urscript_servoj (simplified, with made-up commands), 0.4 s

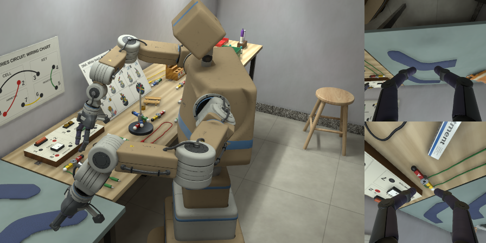R joints 105 -2 -106 74 -65 -2 55, 508 -18 86, 34 14 -93, -38 93 0, 38, tips 0 -28 146, 0 27 147. L joints 126 74 -119 92 -62 16 -9, 468 465 151, 44 -27 -86, 52 85 0, 38, tips 0 27 145, 0 -27 146. Torso joints 420. Base. Camera 228 1270 910, -8 -87 -49, -100 8 3
right: servoj([1.8246, -0.0347, -1.8443, 1.2884, -1.1323, -0.0383, 0.9631])
right: rq_move(179)
right: set_thumb([0.000, -0.028, 0.146])
right: set_index([0.000, 0.027, 0.147])
left: servoj([2.2060, 1.2871, -2.0768, 1.6025, -1.0891, 0.2744, -0.1618])
left: rq_move(179)
left: set_thumb([0.000, 0.027, 0.145])
left: set_index([0.000, -0.027, 0.146])
set_torso([0.420])
set_base([0.000, 0.000, 0.0000])

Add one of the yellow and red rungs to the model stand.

right: servoj([1.7971, -0.0602, -1.8575, 1.2422, -1.1237, -0.0541, 0.9771])
left: servoj([2.2055, 1.2874, -2.0771, 1.6014, -1.0885, 0.2758, -0.1631])
left: rq_move(178)
left: set_thumb([0.000, 0.028, 0.145])
left: set_index([0.000, -0.028, 0.146])
set_base([0.000, 0.000, 0.0004])
